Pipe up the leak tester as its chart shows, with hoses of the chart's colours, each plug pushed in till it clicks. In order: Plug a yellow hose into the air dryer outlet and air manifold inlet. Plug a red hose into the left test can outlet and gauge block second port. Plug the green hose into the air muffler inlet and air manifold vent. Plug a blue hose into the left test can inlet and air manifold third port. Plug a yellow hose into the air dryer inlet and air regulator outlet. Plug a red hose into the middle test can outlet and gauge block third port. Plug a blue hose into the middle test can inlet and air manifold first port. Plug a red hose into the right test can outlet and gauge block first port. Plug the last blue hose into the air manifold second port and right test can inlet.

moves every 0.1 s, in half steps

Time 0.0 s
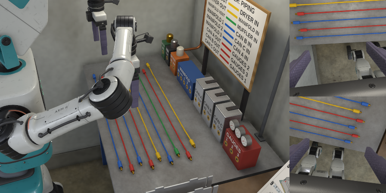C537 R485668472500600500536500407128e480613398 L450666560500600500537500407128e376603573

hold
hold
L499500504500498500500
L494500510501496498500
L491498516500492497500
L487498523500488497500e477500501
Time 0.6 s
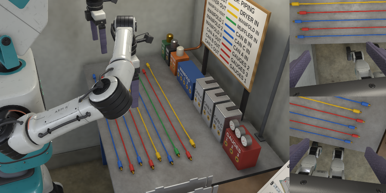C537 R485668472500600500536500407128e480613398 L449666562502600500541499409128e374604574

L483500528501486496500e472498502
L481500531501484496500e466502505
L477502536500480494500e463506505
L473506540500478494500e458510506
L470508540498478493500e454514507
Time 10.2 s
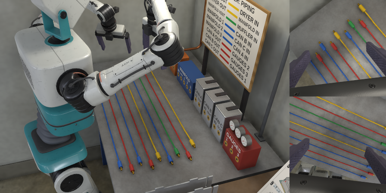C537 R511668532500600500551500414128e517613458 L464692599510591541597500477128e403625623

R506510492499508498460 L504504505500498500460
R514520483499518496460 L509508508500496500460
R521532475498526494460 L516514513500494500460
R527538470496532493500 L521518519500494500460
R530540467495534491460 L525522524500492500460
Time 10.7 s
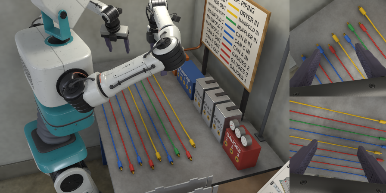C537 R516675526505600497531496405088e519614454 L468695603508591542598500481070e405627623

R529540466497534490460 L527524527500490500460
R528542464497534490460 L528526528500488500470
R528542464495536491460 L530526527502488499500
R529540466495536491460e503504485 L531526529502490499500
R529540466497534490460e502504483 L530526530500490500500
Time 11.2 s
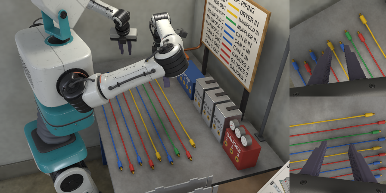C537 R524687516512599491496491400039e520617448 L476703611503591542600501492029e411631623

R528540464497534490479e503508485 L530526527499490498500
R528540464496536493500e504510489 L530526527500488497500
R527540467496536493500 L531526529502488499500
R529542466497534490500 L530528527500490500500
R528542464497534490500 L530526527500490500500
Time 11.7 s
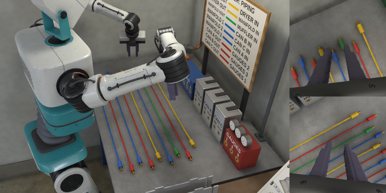C537 R532699506516597482462490408029e521620444 L485710619498591542600501503029e418635621

R525540464495534491500 L528526528502490499500e525506490
R526540466495534491500 L531526529502490499500e527508488
R528540464497536490500 L531526529500488497500
R528540464497536490500 L530526527499488498500
R526540466497534490500 L530524527500490500500
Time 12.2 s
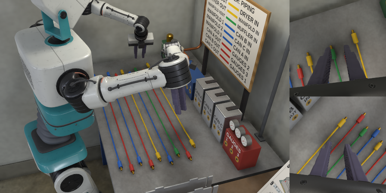C537 R539710496517595473433491427029e523624443 L493718627493591541599501515029e426639618

R526540466496534493500 L530526527502490499500
R526540466496534493500 L530528527502490499500
R526540466497534490500 L530526527500490500500
R525540464497534490500 L528524528500490500500
R523540465497536490500 L526522525502490499500
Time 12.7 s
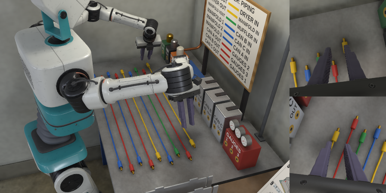C537 R546721487514592464412496453029e525630442 L501725634489591541597501525029e435645612

R525540467495534491500e504514505 L524518519500492497500
R520532474496526493500e504514505 L517514514500494497500
R513522481498520494500e504520499 L512510511502496499500
R507512489e502514493
hold
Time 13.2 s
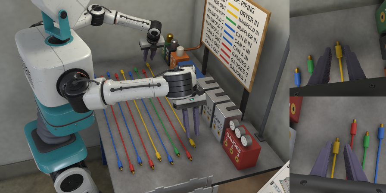C537 R550728481512591459404499471029e526635443 L505728637488591540596500529029e440649608

R500498500502500499500
R501498502
R501502502 L500502500
R500514500 L501514502
R502528499 L500528500
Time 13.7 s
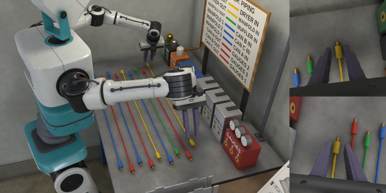C537 R550730481512591460404500472029e526635442 L505730637488591541596500529029e440649608

R502538499 L500540500500502500500
R500542500 L500544500
R500534500 L502534499
R500522500500500500500 L500522500
R500510500 L500510500e503498497
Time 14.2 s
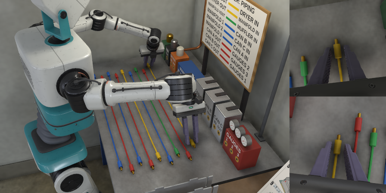C537 R550738481512591459404500472029e527640445 L505739637488591541596500528029e441655607

hold
R500500500
R500500500500500500471 L500498500500500500471
hold
L498500501
hold
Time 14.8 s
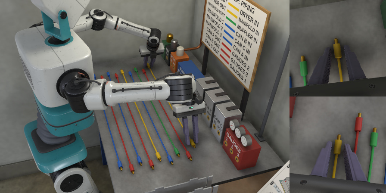C537 R551739481512591460404500472017e527641445 L505739637488591541596500528029e441654607

L500500500
hold
hold
hold
hold
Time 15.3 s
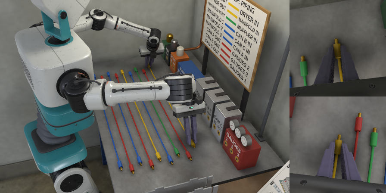C537 R551739481512591460404500472015e527641445 L505739637488591541596500528015e441654607

hold
R498496501 L500496500
R498476507 L501478494
R497454515 L504456489500502500500
R494440536504490499500 L509440482497510497500
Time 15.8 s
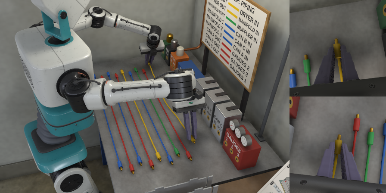C537 R550732484512591460404500471015e526638445 L505732636489591541597499526015e441651608

R489440556507478496500 L512438480496522495500
R488458564507472496500 L513456484496530495500
R490478570509468495500e496480527 L514478486495532494500
R490486573511466494500 L515488487494534492500
R488488574512466495500 L514488489494534492500e468484521
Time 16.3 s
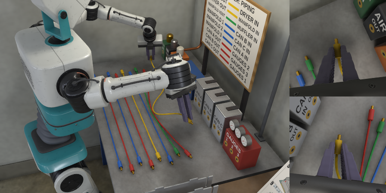C537 R547723502527593474417508444015e525632450 L509723631507592538600494497015e433645614

R488488574513466494500 L512486490495534494500
R488486574513464494500 L513488487496534493500
R488486574512464495500 L513488487495534491500
R487488575512466495500 L514488489494534492500
R487490575511466494500 L515490487495534494500
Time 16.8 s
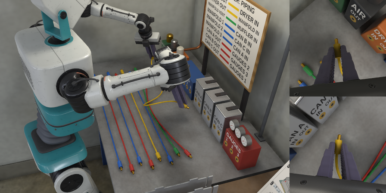C537 R544719523537593495441519422015e524630456 L513719628525593528593486465015e424643619

R488490577511466494500 L514492486496536493500
R488492580512466495500 L513494487495536491500
R486494584513466494500e496502529 L514494486494534492500
R486496587513466494500e494500531 L515496487495534494500
R486498587512464495500 L515496487496534493500
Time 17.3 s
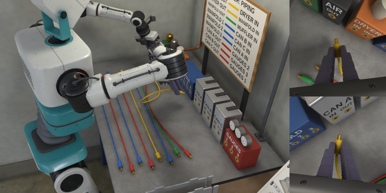C537 R540718546540590518471531409015e523630464 L517718624538591514575478437015e418645623

R485500590512464495500 L515498487495534491500
R487500591512466493500 L515500487495534491500
R485502592512466493500 L517502489495534494500e496510501
R485502595513466494500 L518502488495534494500e504510499
R485502595512466495500 L517504486496536493500
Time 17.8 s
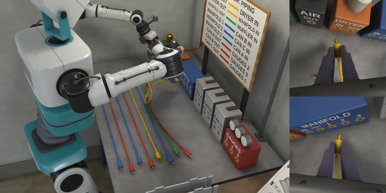C537 R536718572535585540503541409015e521636474 L522718621546588495548470418015e416648624

R485504595512466495500 L517508486496534493500
R486516594512468495500 L522516479496532493500
R493526589509474495500 L528526472496528493500
R499534568506486498500 L528534472499516496500
R503534544 L524534475
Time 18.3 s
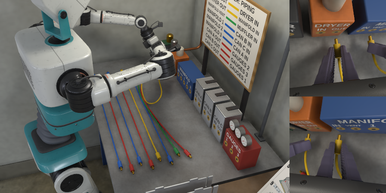C537 R534724595527581552525547415015e516646487 L528725614548586482527466410015e421655621

R502522522502500499500 L513520484
L502506496500500500500
hold
hold
R507512499 L507510502500500503500
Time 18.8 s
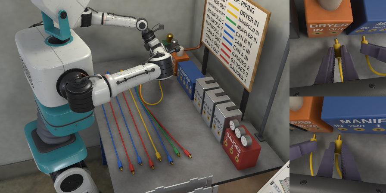C537 R534726596527580553525547415015e515648489 L529726613548586482527466410015e422657620

R514520501 L514518504500502503500
R518516503 L518514503
R519506505 L519504505500500500500
R518500506 L518500506
R517498504 L518500506
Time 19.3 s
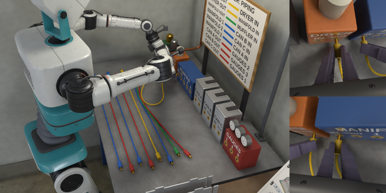C537 R539729598527581553525547415015e514652491 L534729614547586481526466410015e429659616

R513500503
hold
hold
R507500499
R510500500 L507500502
R515500503 L514500504
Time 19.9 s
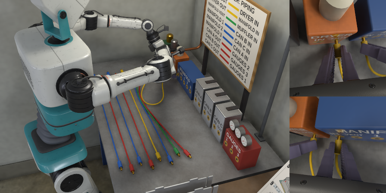C537 R539729598527581553525547415015e514652491 L535729615547586481526466410015e430659615

R522500505 L521500506
R529500507 L528500508
R532500507 L530500509
R530500509 L530502509
R526500507 L526502507
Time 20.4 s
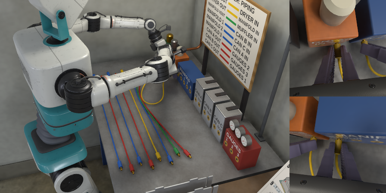C537 R541729598526582552525546415015e513654492 L537729615545587480526466410015e435660611

R508500501 L507500502
R499500498 L496500498e478490521
R496500498 L495500497
L496498498
L496498498
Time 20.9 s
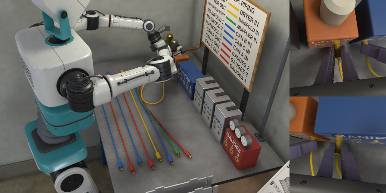C537 R541729598527580553525547415015e514653491 L537729615547586481526466410015e432659615

hold
E498501
E482504
E456511
E433516
E428518
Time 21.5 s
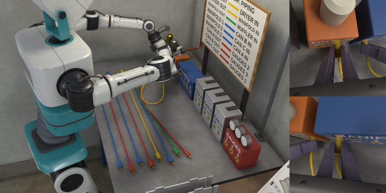C537 R541729598528580553525547415015e513653491 L537729615548586481526466410015e431659614

E445513
hold
hold
hold
hold
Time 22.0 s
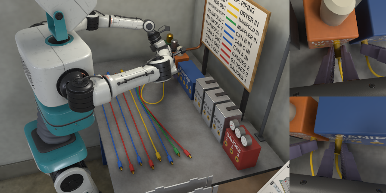C537 R541729598528580553525547415015e513653491 L537729615548586481526466410015e431659614

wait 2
R495498497499500502510 L494498499499500502510
R495498497499500502508 L494498499499500502508
hold
R498498499
hold
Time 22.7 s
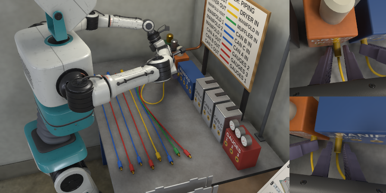C537 R541729598527581552525547415023e513653491 L536729615547586481527466410023e431659615

R494486494 L495490501
R487464483 L487472502
R486454457497506501500 L475458503502496501500
R488460427493516500500 L462452505503490502500
R497476405490524501500e522440448 L462464505505482503500
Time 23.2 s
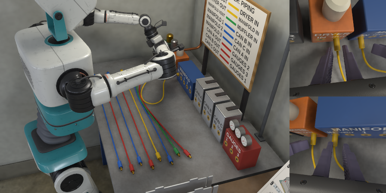C537 R538721589530582549520545413023e518643484 L531721616547587484530467410023e424653619

R504494393487530502507e518454450 L468488502507476504507
R510504387486534503500e516466451 L472504500509474505500
R511508385484536504500 L473508502509472505500
R511506385485536502500 L472506504509472505500
R509506384485534502500 L472506504509472505500
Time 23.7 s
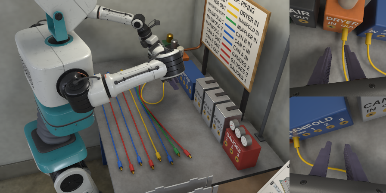C537 R540720558541587528491534406030e522634470 L522720617545589503553476419030e418647623

R509506384485534502500 L471508501509470505500e501478498
R509508384485536502500 L471508501509470505500
R506508385484536504500e505482461 L469508500509472505500
R506506385484536504500 L469508500509472505500
R506508385485536502500 L471508501509472505500
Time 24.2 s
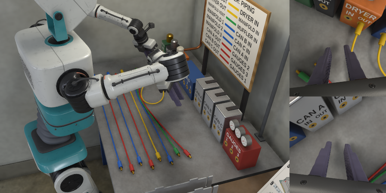C537 R542722527543590502460521411030e524629458 L514722617538590523574485435030e419643622

R506512385485534502500 L471510501509472505500
R506510385485534502500 L469508500509472505500
R504510385485534502500 L469508500509472505500
R503510387485534502500 L469508500509470505500
R503510387485534502500e501516452 L469510500509470505500
